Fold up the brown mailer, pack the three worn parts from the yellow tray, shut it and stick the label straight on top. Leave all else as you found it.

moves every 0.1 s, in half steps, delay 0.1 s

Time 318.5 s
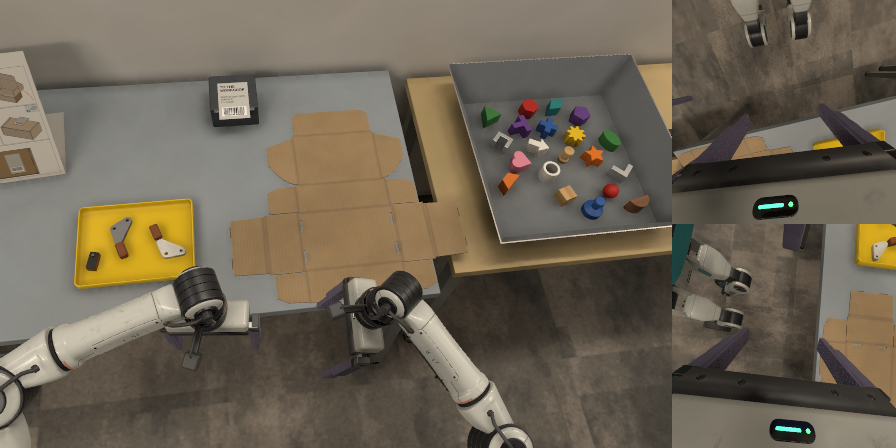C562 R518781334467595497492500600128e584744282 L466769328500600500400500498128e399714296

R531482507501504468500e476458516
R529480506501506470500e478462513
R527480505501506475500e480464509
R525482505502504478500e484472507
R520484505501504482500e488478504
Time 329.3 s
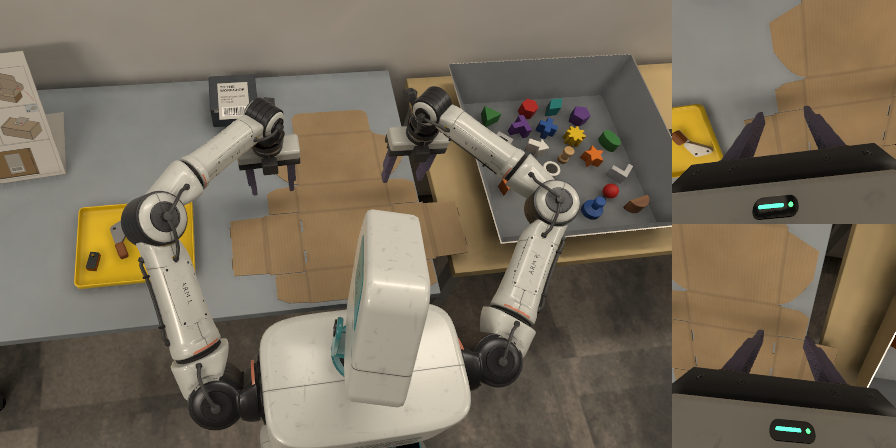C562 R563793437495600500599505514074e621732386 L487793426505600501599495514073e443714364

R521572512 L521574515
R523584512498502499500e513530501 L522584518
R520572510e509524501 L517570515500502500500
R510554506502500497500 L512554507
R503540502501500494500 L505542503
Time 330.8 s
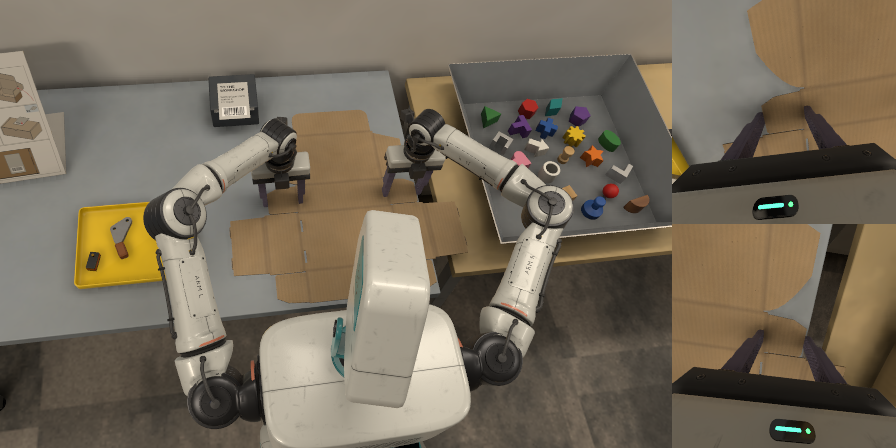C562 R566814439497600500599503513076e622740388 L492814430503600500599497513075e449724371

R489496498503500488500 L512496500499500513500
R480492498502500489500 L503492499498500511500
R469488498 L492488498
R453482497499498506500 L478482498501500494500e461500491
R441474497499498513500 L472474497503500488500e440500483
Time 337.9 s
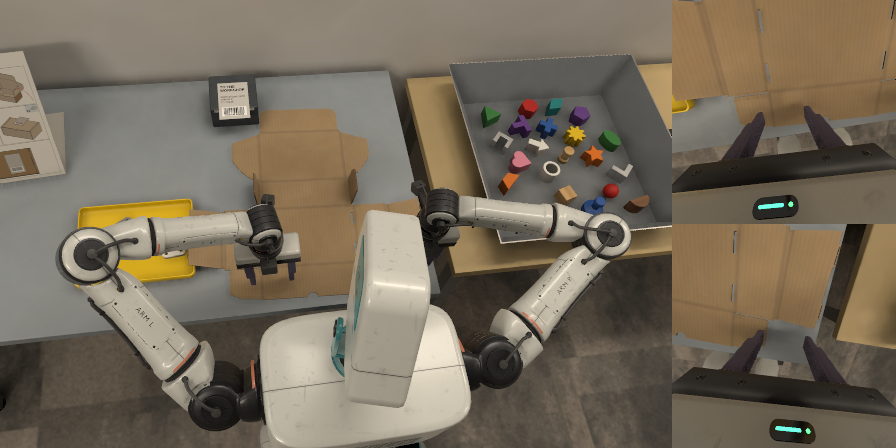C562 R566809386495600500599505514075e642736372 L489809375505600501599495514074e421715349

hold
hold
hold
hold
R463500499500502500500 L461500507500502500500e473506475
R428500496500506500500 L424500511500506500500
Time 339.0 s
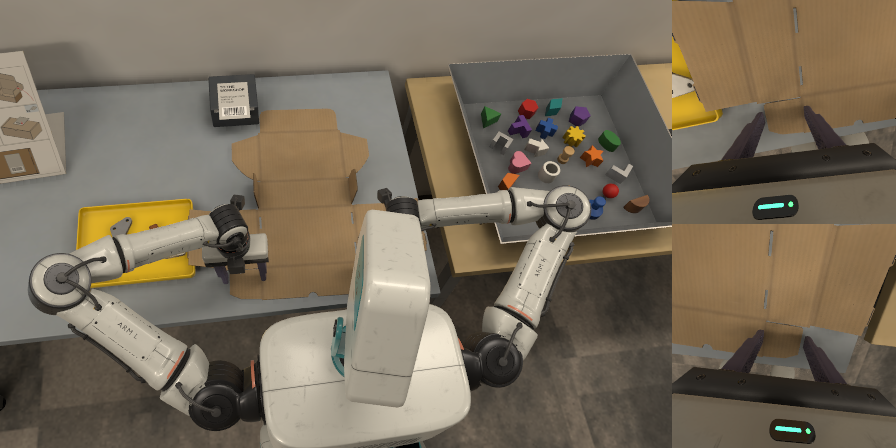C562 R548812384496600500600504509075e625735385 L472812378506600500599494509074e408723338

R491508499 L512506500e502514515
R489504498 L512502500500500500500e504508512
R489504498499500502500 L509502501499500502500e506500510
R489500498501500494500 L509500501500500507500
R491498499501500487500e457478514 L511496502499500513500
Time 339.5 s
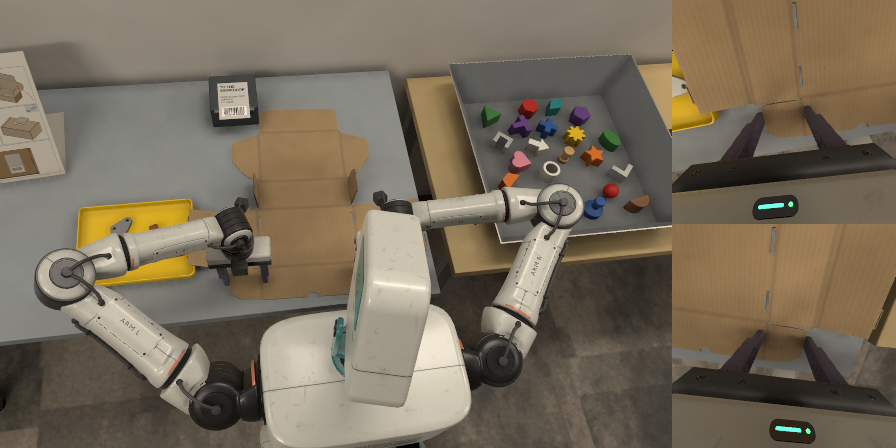C562 R547814384498600500600502509076e622734386 L473814378502600500600498509075e410723342

R498494499500500488500 L519492500498500511500
R509490501 L532490498500498504500
R527488502500498504500 L550486497500496496500
R540484503500494512500 L566482495502496489500
R545480503499494513500 L571480494502496485500
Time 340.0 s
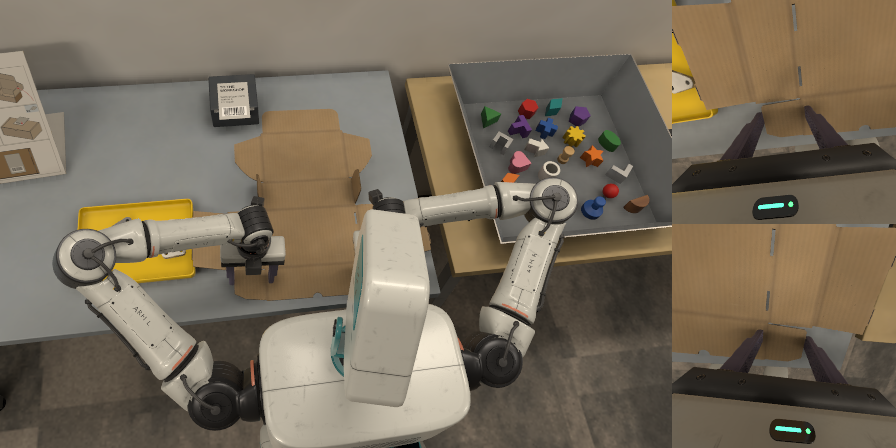C562 R552811385505600500599495510077e626732383 L479811377495600499599506511076e419718349

R541478501499496513500 L571478494502496485500
R525476501498496511500 L562476497502496485500
R509472501497496512500 L553472501502498485500
R485462498497498521500 L547464503503498476500e487494483
R466456494497500533500 L548456505506500466507e465508470
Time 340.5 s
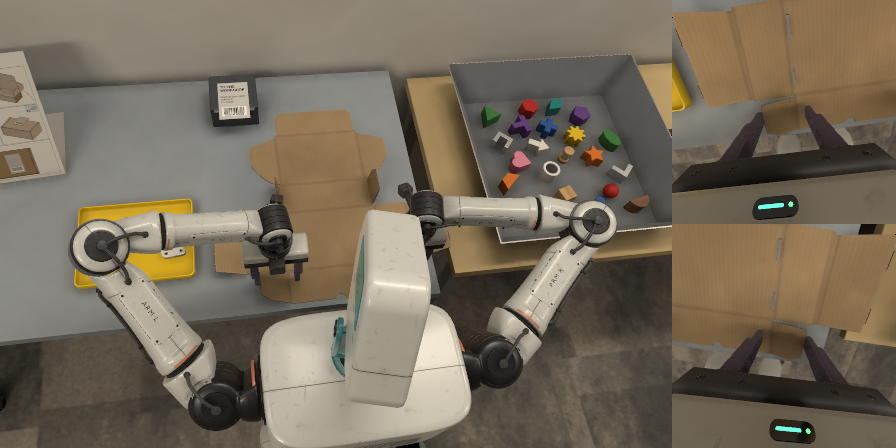C562 R561804385495600499599505514077e639733374 L493804376503600500599497514077e422715350

R451458492495500536500 L556458508506500459500e459520471
R445464491496500535500 L556464508504500463510e469522482
R442472491495500532500 L556472508503500467500
R447484492497500528478 L554484507505500473475
R465510496499500518500 L535510504503500483500
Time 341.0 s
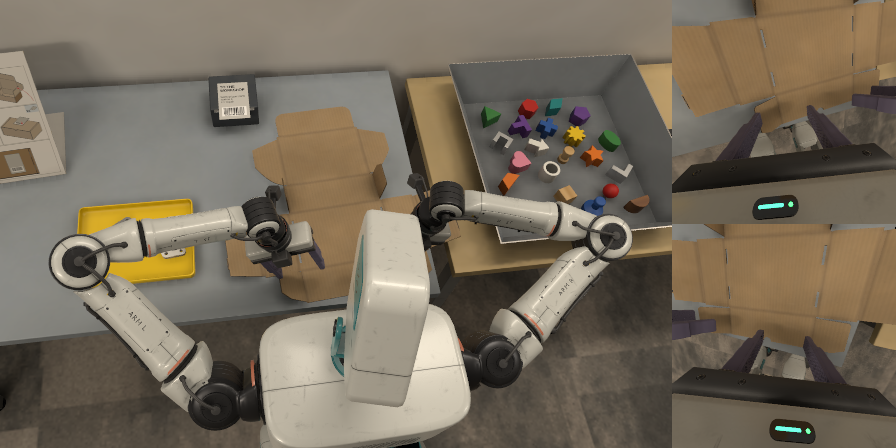C562 R548795383466594495593534513075e644736371 L507794377534594505593465513084e415720346

R487534499 L513534501
R493550500499500502500 L508548502
R491554499e494514510 L511554502
R489552498501500498500e486510515 L511552502499500502500
R492542498502500497500e487504513 L509542501500500504500
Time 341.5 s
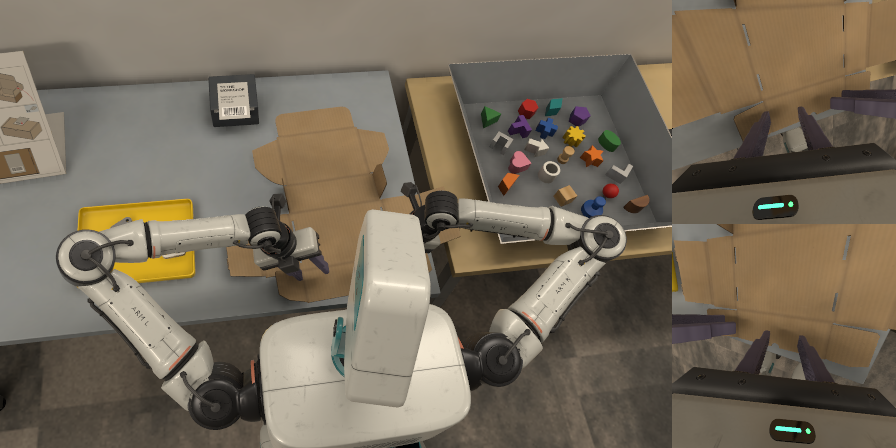C562 R543805383462592495591539512053e642741373 L512805378539592505591461513052e417724352

R496528500e489506510 L506528501
R497510501501500498522 L503512499502500501522
R498480499500500496500 L500482500501500503500
R504454500500500493500 L496454500498500508500
R526454504501500487500 L476454497498500515500
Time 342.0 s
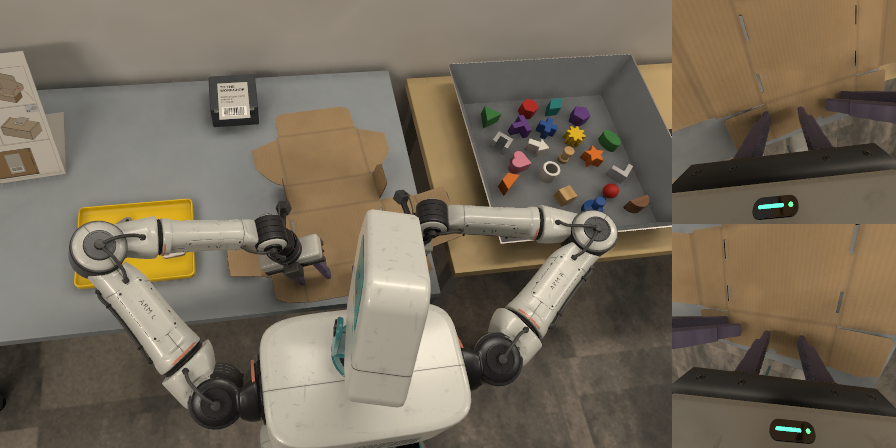C562 R542805383466594495593534513073e640739375 L512805378534594505593466513074e420722353

R543470507502500480500 L457470493499500518500
R532486505 L467486497497500512500
R511496502500500496500
L500500500
hold
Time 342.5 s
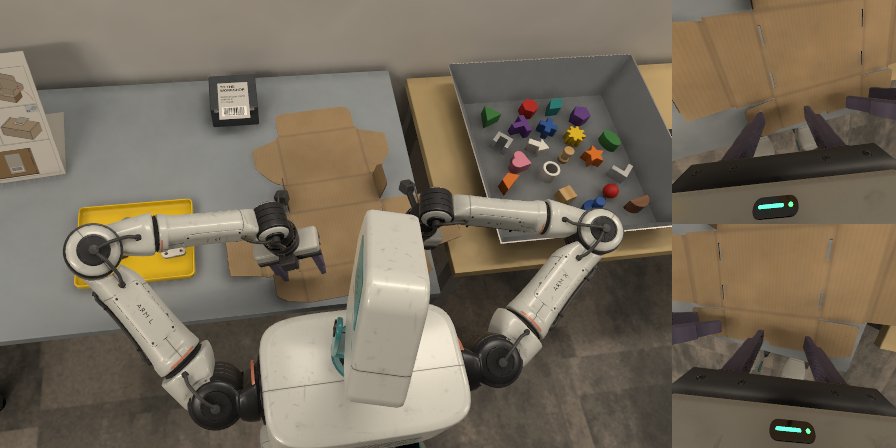C562 R549801383474597496596526513075e640736374 L506801377526597503596474513074e420719351

R506502501501498498500 L497500498501498503500
R542502511502496489500 L481502496498496511500
R581504525502494480500e524498475 L466504491496494519500
R596508530504492474500e525496473 L464506490496492523500
R590518528504492474500 L466510491497492524500e529472506
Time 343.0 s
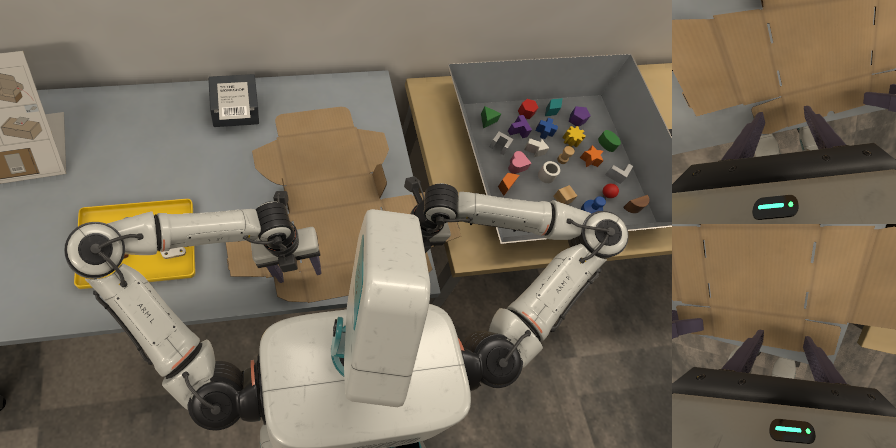C562 R560802387484599497597516517075e644736370 L501802376516599502597484517074e422716351

R557538518503496479500 L478526494497496521500e535480516
R522554506505498484500 L492538498497498517500
R497542501503498490500 L505530503498500511500
R488516497501500494500 L512514503499500506500
R486496496 L512504500
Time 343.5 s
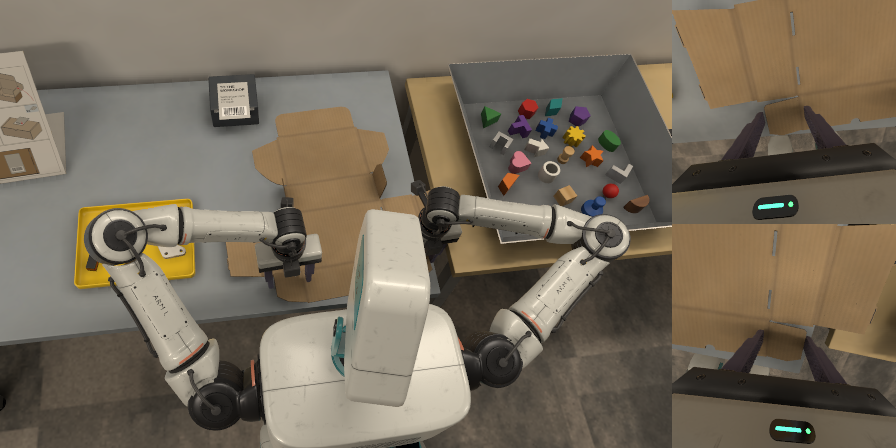C562 R570811390499600500598501520076e642737373 L498808375500600500598500520075e432713357

R482486494 L511500502
R475482492500502504500 L505496503501502494500
R469484486498504508500 L498494503501504491500
R462486482498506511500 L492492502502506489500
R458490480498508511500 L489490503502508489500
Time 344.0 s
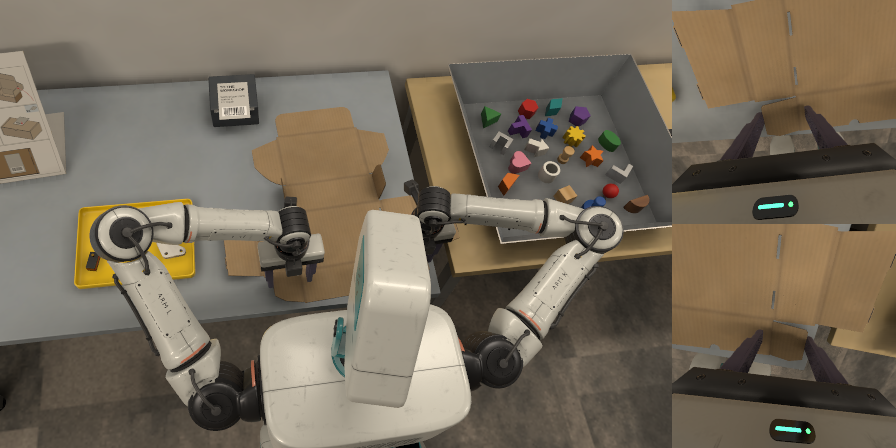C562 R566807388500600500598500518078e639734375 L497807376500600500598500518076e429714355

R460492481497506512507 L492488502502508489500
R465492484497504512500 L496490502502506489500
R476496490498504511500
L506500501
L504500500500500496500
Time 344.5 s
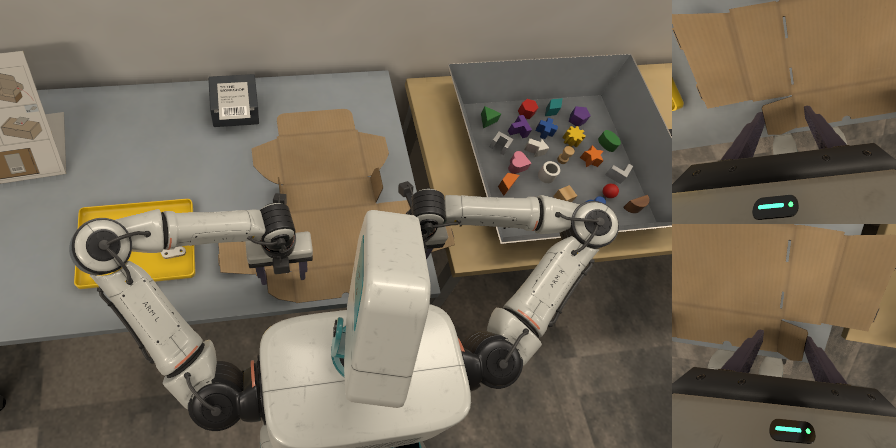C562 R559805385495600500599505513075e638734376 L494805376505600501599495514075e424715351

hold
hold
hold
R498498503499498502500 L502508501500500500500
R499496506 L502512501
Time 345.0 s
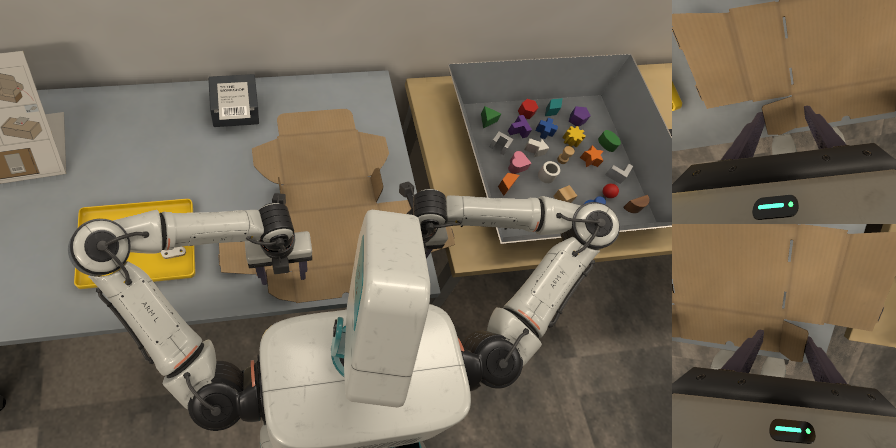C562 R559805385494600499599506514075e638734376 L494805376506600501599494514074e423715351

R500492504500498504500 L511502502500498496500
R497490501500500507500 L521486503501498491500
R496488500499500509500 L526478504503500488500
R493488500498500511500 L525476505502502485500
R485482498497500517500 L526474504502500480500
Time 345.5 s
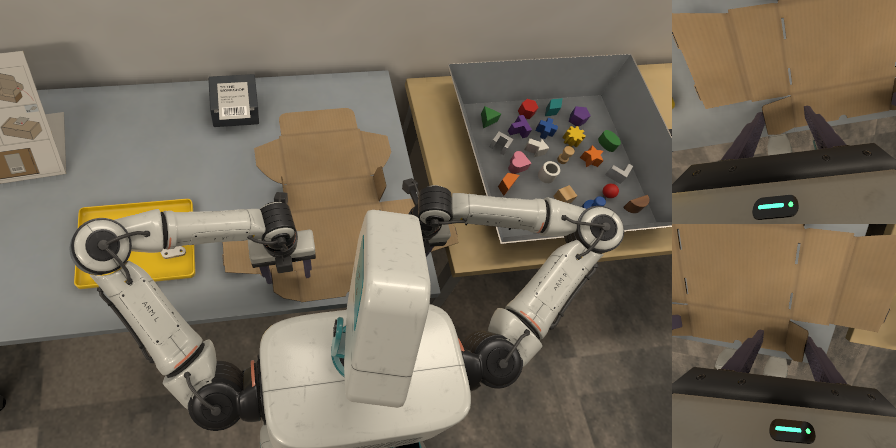C562 R558802386488599498598512515075e641735373 L499803377511599502598488515074e422716351

R474476496496500523500 L530474504503500476500
R468476495496500526500 L533476503504500474500
R464480495497500524500 L536480505503500476500
R459486494497500521500 L538486506503500479500
R461492495497500517477 L538494506502500480478
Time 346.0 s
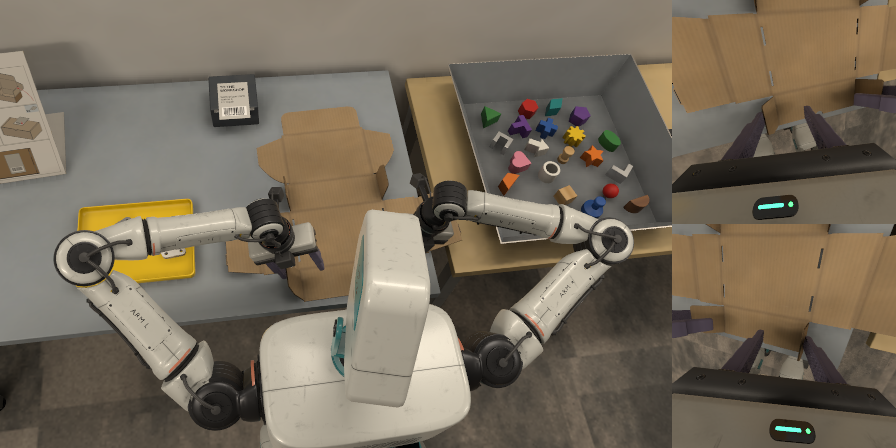C562 R549796384466594495593534514075e645738370 L508796378534594505593466514074e416720348

R474510496498500511500e499502502 L526510504e501504505
R488528497 L511528502
R494540499 L509542501
R491548499 L509548501
R491548499501500498500 L511548502
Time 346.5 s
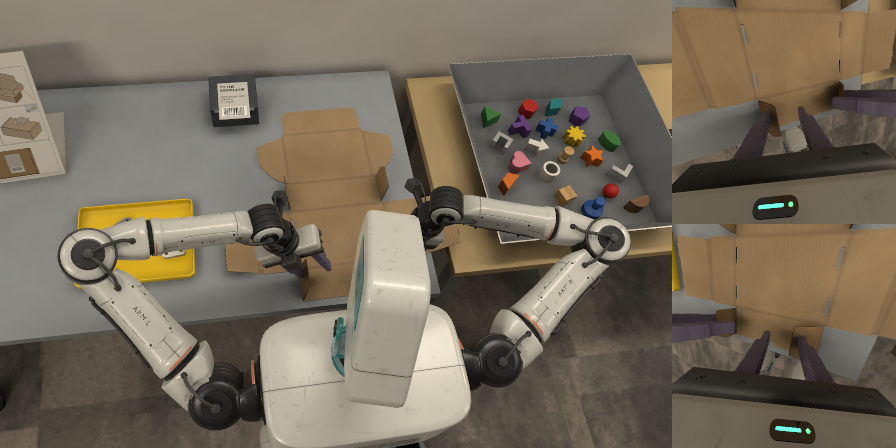C562 R545804384462592494591539514052e644741372 L513804379538592505591461514052e418722352

R491544499 L509544501501500503500
R496530500499500497500 L506532501
R498518499 L500520500
R492516498 L492518498
R486510496500500500523 L488514497497502501521
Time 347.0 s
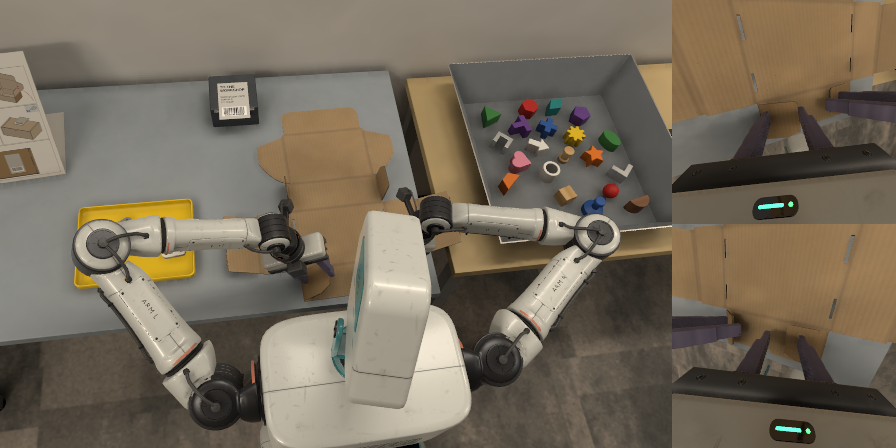C562 R544809383464593495592537514051e642742374 L514809379537593506592462514052e421723354

R486486496498500499500 L486490496498502503500
R496460500499500495500 L485464498498500508500
R523454504503500488500 L474456496499500513500
R544468505503500483500 L459468494499500518500
R532486505 L468486495497500512500
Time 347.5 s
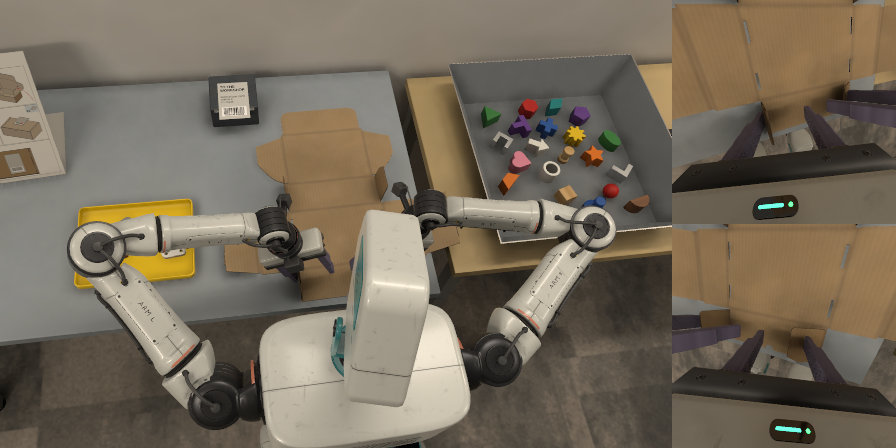C562 R545802384471596496595529514074e639737375 L509802378529595505595470514074e420719351

R511496502500500496500
hold
R500500500500500500500 L500500500
hold
hold
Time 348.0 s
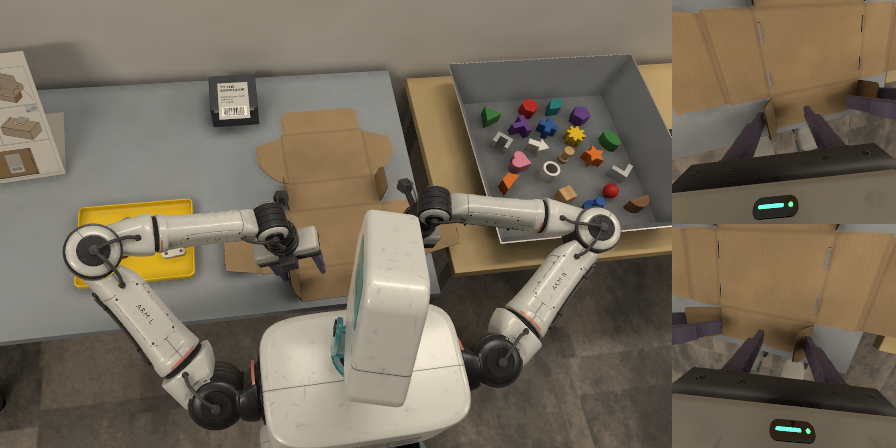C562 R548801384474597496596526514074e640736375 L506801378526597504595474514074e420719351

R501502505e498494499 L499494502499496502500
R518502536499506497500 L491468504495482513500
R532502568497516493500 L485442505491466523504
R508506580492528493500 L489454503490454520500e540446491
R470508573489540496497 L494480499492446509507e530458488
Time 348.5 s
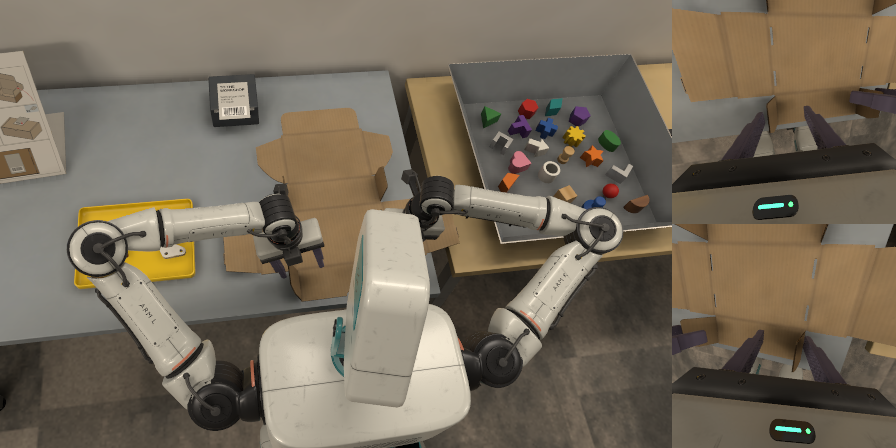C562 R552802396477597496597523502074e638736376 L504792378513599503592486537074e426710350

R443510550481554500500 L496494500495442504500
R427510524475566506500 L498496499495442504506
R419510510473570510500 L498498496495442504500
R416510504472570511496e458498524 L498500496495440504503
R416510504475570511500 L498500496495440504500
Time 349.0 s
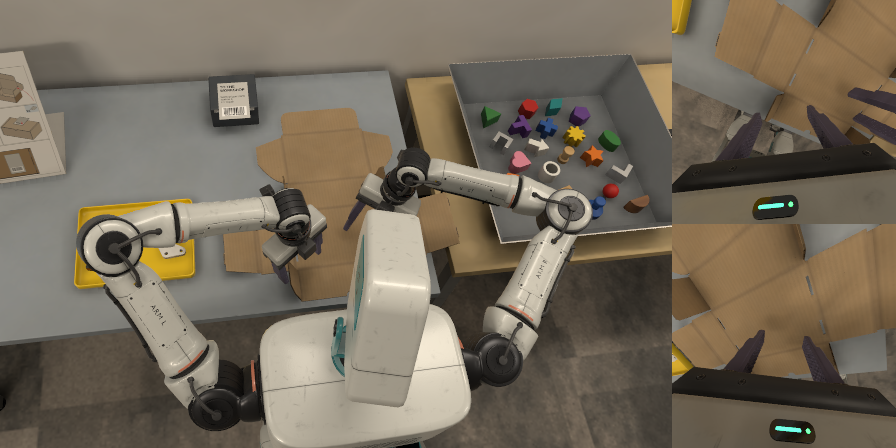C562 R535804403470595489583520448067e624736386 L503791378508600504563492577088e432702347

R416510504475570511500 L498500496495442504504
R416512504472568511500 L499502497495442504500
R419512503472568511497 L499502497495442504503
R426508503476562509500 L499504497495442504500
R441508502482550508500 L497508498496444502500
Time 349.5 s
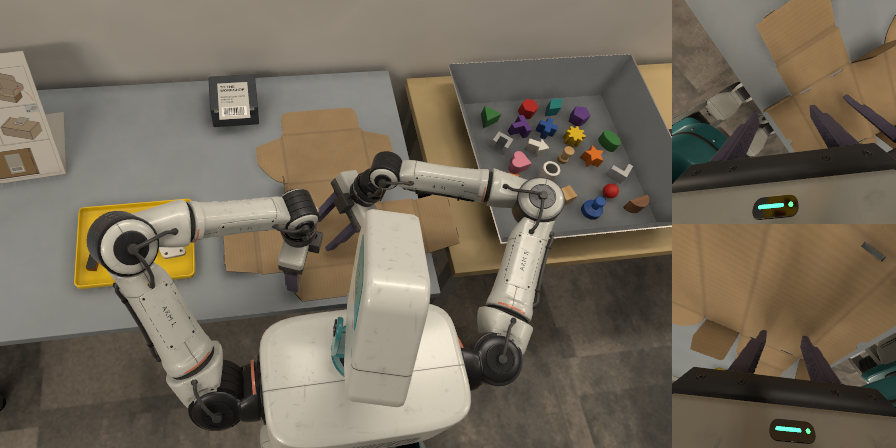C562 R512807404455589490532506405064e613736390 L503792377502600502512498599095e440696345

R464520502490528506500 L497530498496460502500
R484532500 L499550497497478501500
R496534500 L499556497500490500500
R498524499 L499546502
R498522499 L498530511500500500500
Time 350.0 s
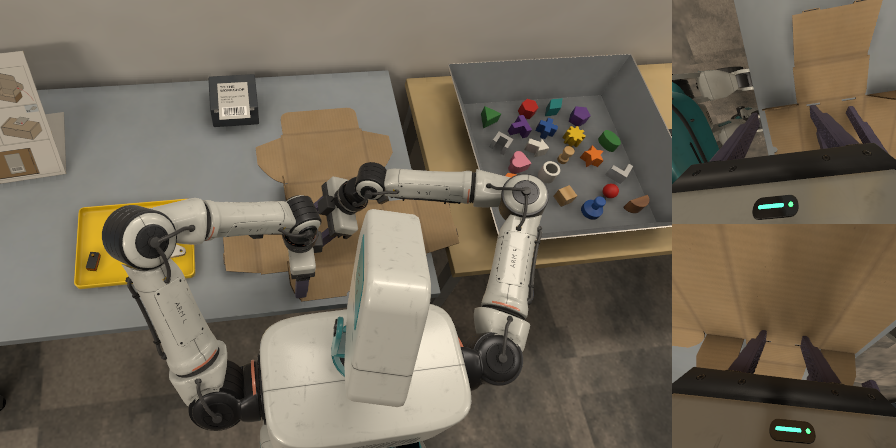C562 R505812404450586493515500401064e610738392 L502803376500600500485499599095e445696349

L497512521
L496490526
L493472531
L493462543
L493462554
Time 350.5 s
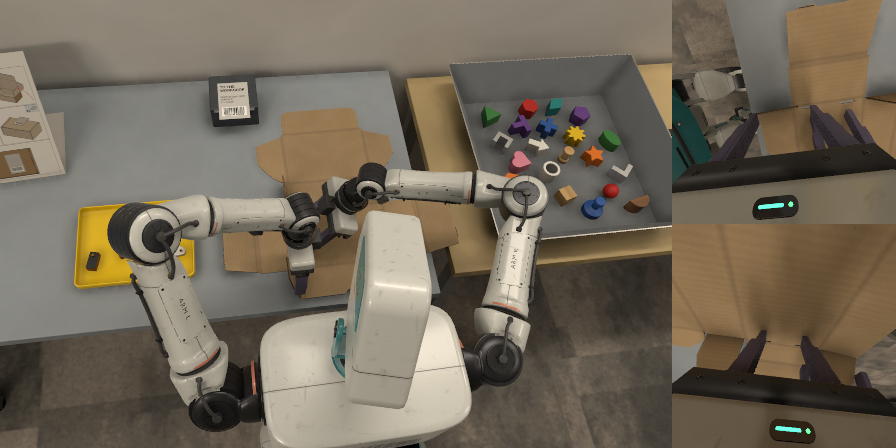C562 R505812405450586493514500401063e610738392 L501800382500600499485501599097e444698350

L493470563
R503524495 L490480568
L489492561
L491498558
L491508555
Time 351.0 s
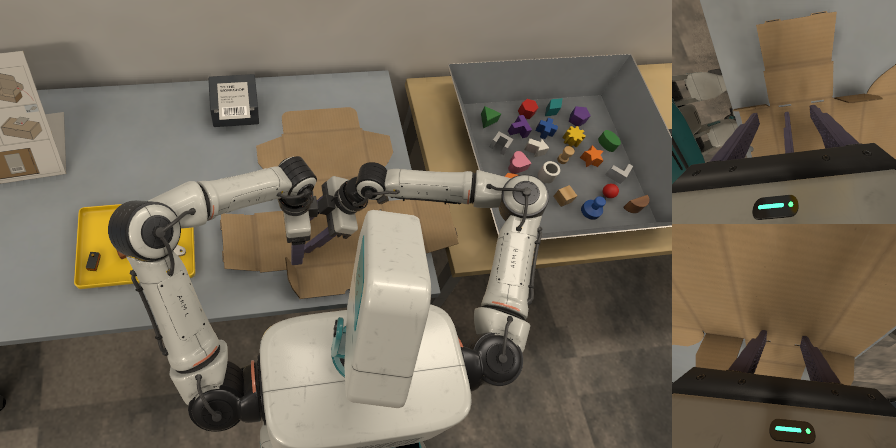C562 R505812405449586493514500401063e610738392 L499795397500600500485500599095e444702354

L492508549500500500510
L497476528
L498444515502500501524
L493460547
L488500583500500500509
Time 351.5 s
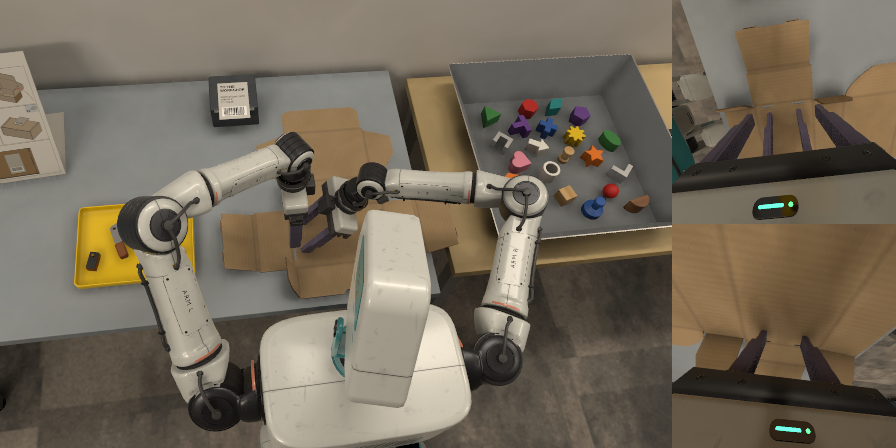C562 R505812405449586493514500401063e610738392 L497788409500600501485499599119e446703357

L486534594
L487548581
L492558549
L498558520
L500536504
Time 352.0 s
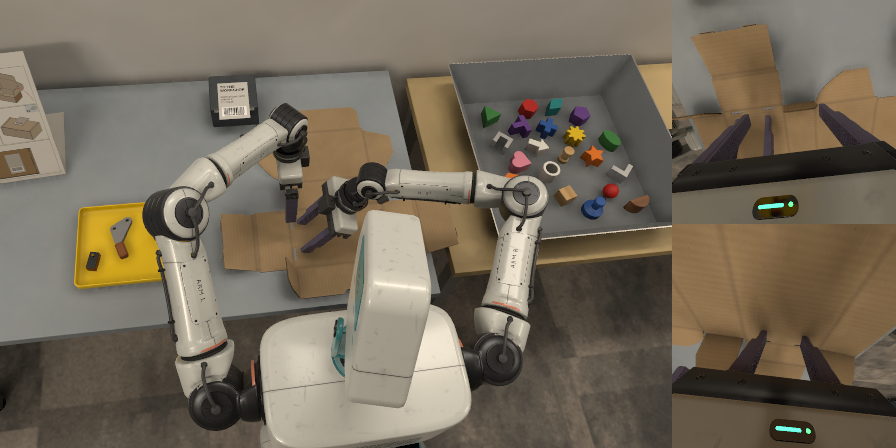C562 R505812405449586493514500401063e610738392 L495799425500600499485501599128e452715367

hold
hold
hold
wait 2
L499504502
hold
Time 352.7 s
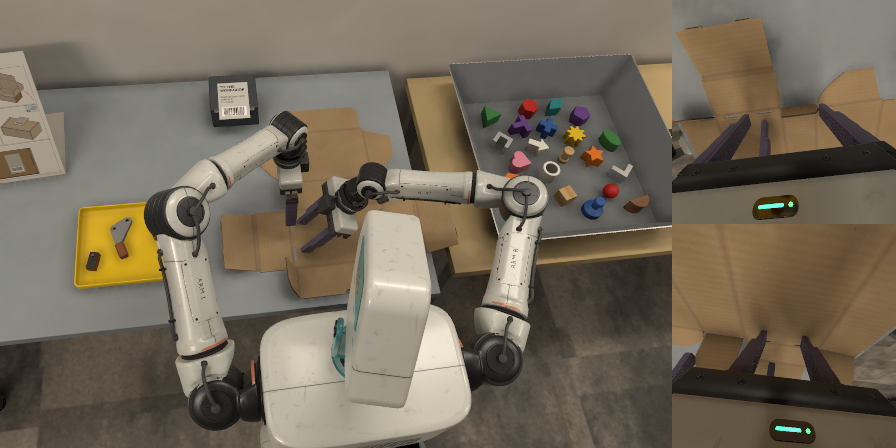C562 R505812405449586493514500401063e610738392 L495802425500600500485500599128e452715367

hold
hold
L497462501498500499494e504482489
L495426497499500497464
L493432468501500494500
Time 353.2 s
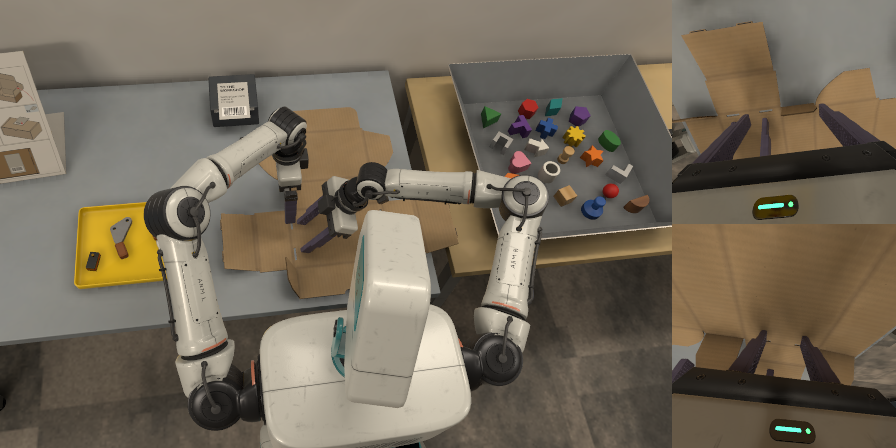C562 R505812405449586493514500401063e610738392 L494794425501600500485500599128e451711365

L489464436502500489460
L490488415501502487460
L491500409501502487460
L491504406499502486460
L491504406499500486469
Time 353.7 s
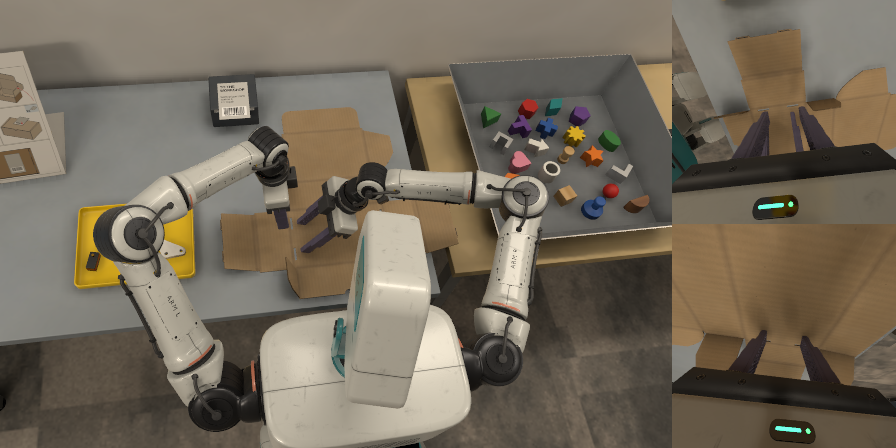C562 R505812405449586493514500401063e610738392 L492789403512599503486499599036e433704349

L492508407499500486500
L494514408500500484500
L498520410500500484500
L501528417500500484500
L508550447500502484500
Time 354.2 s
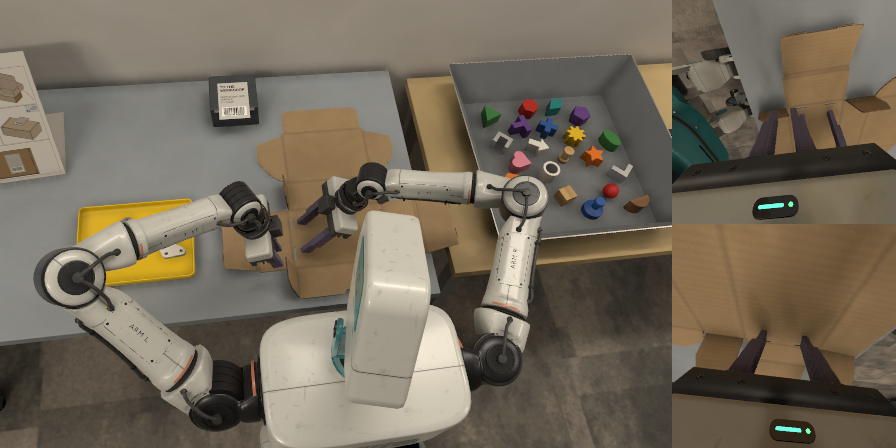C562 R505812405449586493514500401063e610738392 L492794376528596505486498599024e415707332

L521566477500502484500e485526510
L540544498499500490500
L554510507
L555504509498500499500
L549516508
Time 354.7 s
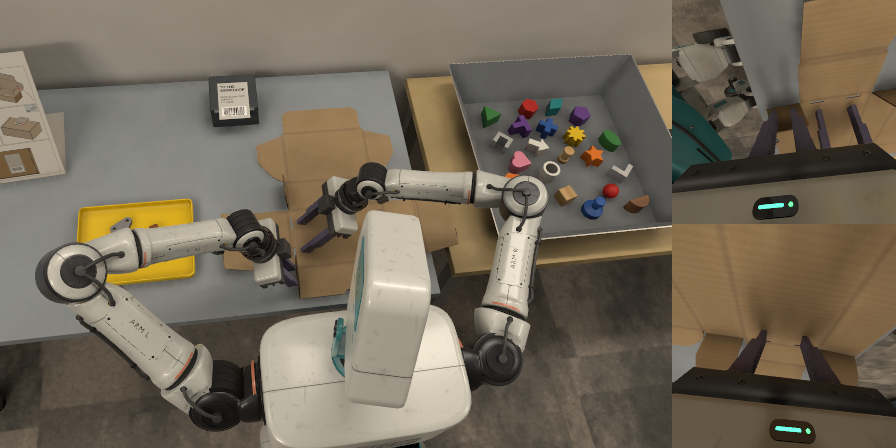C562 R505812405449586493514500401063e610738392 L502802376533594505486500599024e420707340

L540530507
L529538506
L519538504
L513534505
L507526504
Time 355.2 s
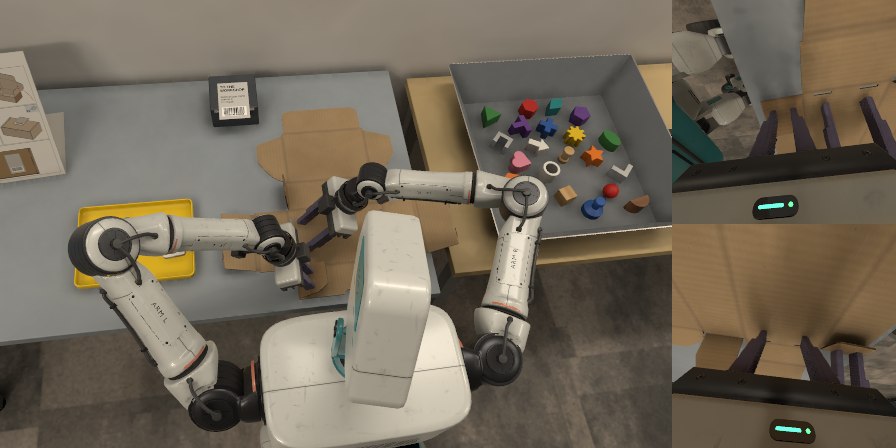C562 R505812405449586493514500401063e610738392 L510811377534594504486500599025e429707349

L502514504
L495490501
L484466500500500500515
L467450497
L454450496501500503540
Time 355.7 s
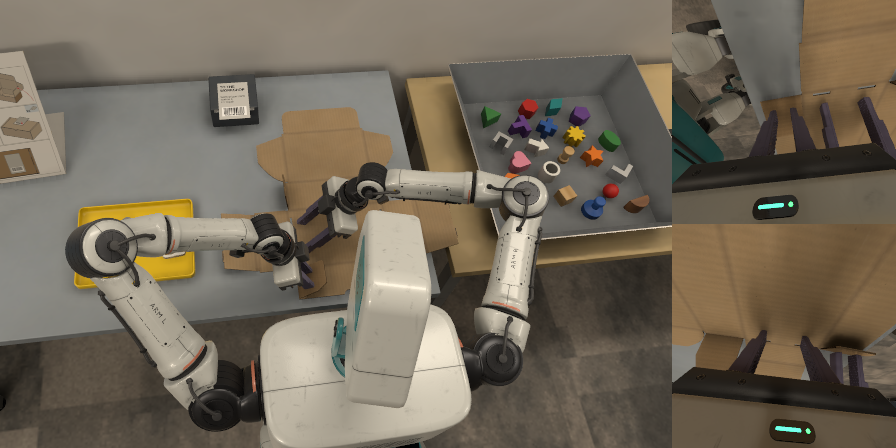C562 R505812405449586493514500401063e610738392 L506806376534594505486500599036e424706344

L448446497497500517540
L452444499494500534538
L486458508492500544500
L520478514493500547500
L524492510496500530500
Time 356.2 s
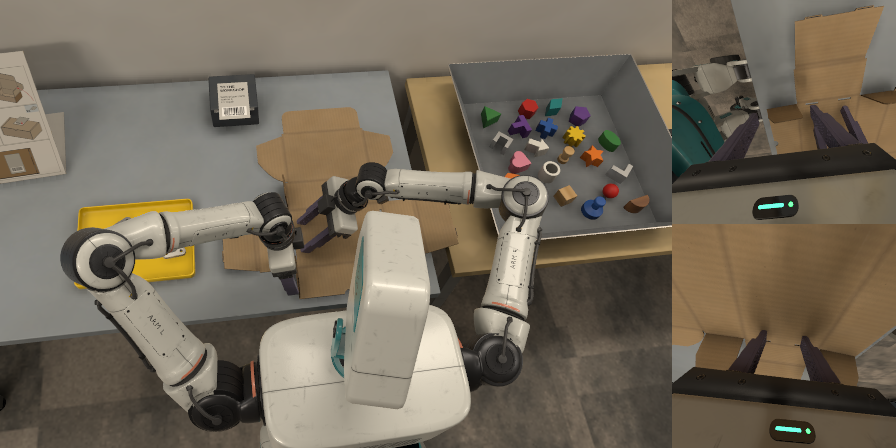C562 R505812405449586493514500401063e610738392 L500794377504600501486500599096e437696343

hold
L497500501500500500500
hold
L501506503
L501530503
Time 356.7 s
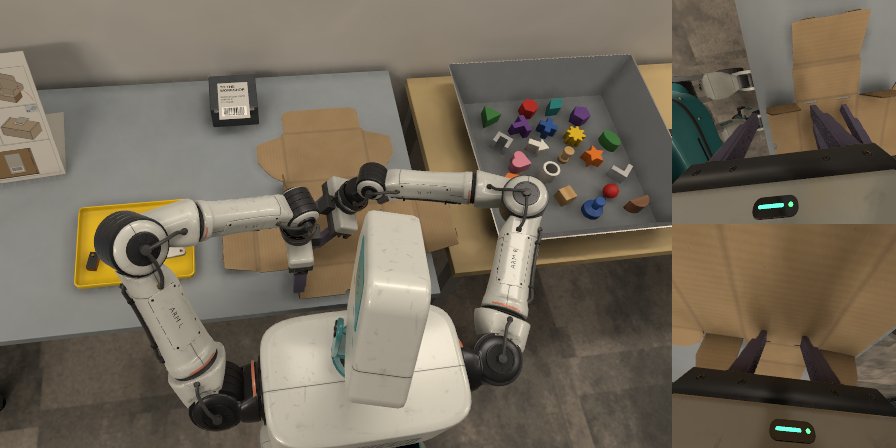C562 R505812405449586493514500401063e610738392 L501793377500600500486500599096e441695344

L501554503
L500552504
L500538504
L498522511
L499508518
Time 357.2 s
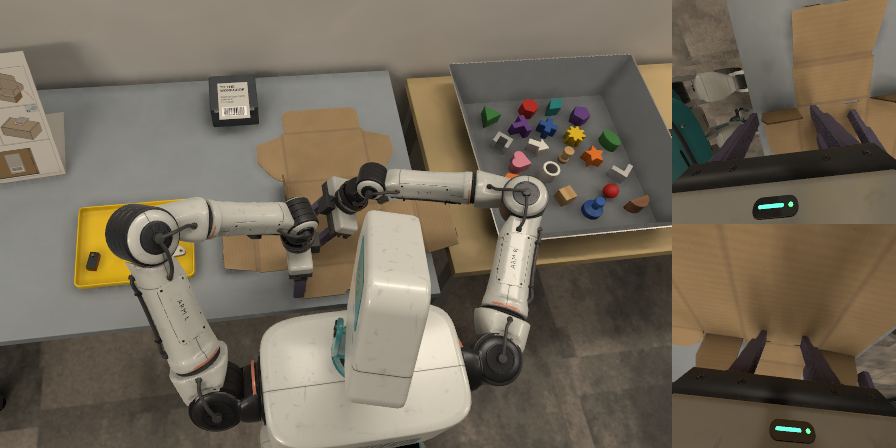C562 R505812405449586493514500401063e610738392 L501804379500600500486500599096e444698350

L497490524
L495474527
L494466541
L493464554
L493472563
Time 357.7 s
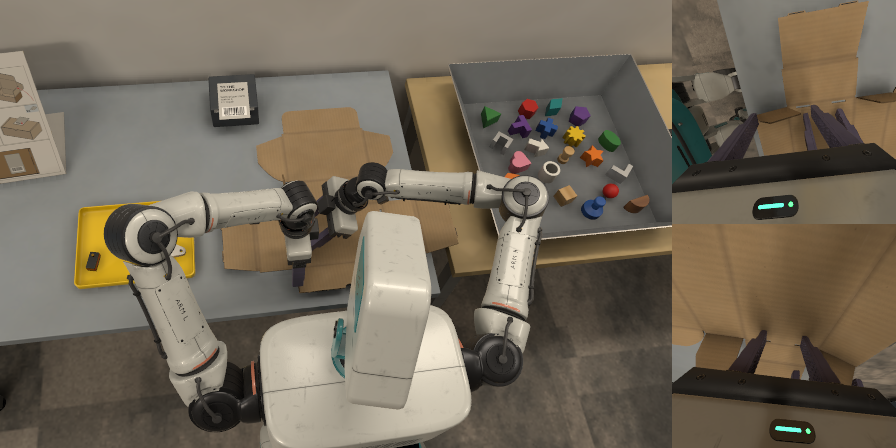C562 R505812405449586493514500401063e610738392 L500797386500600498486502599098e443699350

L490482568
L489496570
L490506568
L491516562
L492516553504500500508
